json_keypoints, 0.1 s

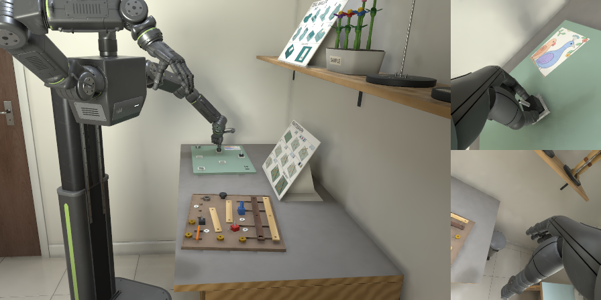R 453 -305 530, 0 0 -100, 100 0 0, 81, tips 13 -10 103, 18 89 104, 3 90 105, -11 90 102, -24 88 86. L 242 741 39, -1 1 -100, 42 -91 -1, 10, tips 13 -24 104, 13 -56 105, 6 -38 53, -8 -36 47, -18 -35 43. Base. Camera 856 -1144 657, -28 91 -30, 95 30 3
{"right": {"points": [453.5, -304.8, 649.7, 403.0, -304.8, 529.8, 503.6, -304.8, 529.6], "thumb": [12.5, -10.4, 103.3], "index": [17.8, 89.0, 104.3], "middle": [3.3, 89.6, 105.3], "ring": [-10.5, 89.9, 102.2], "little": [-23.7, 87.8, 85.8]}, "left": {"points": [243.1, 740.2, 159.4, 248.2, 727.0, 39.3, 235.5, 754.6, 39.6], "thumb": [12.8, -23.9, 104.2], "index": [12.7, -55.6, 104.9], "middle": [5.7, -38.2, 52.9], "ring": [-8.3, -35.6, 47.0], "little": [-18.4, -34.9, 42.8]}, "base": [0.0, 0.0, 0.000]}

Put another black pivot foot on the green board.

{"right": {"points": [453.4, -304.8, 649.7, 402.9, -304.9, 529.7, 503.5, -304.9, 529.6]}, "left": {"points": [243.3, 740.2, 153.4, 246.3, 731.8, 33.3, 238.0, 749.9, 33.5], "thumb": [13.9, -35.4, 100.9], "index": [14.5, -45.0, 102.0], "ring": [-8.4, -35.7, 46.7], "little": [-18.1, -34.9, 42.8]}, "base": [0.0, 0.1, 0.000]}
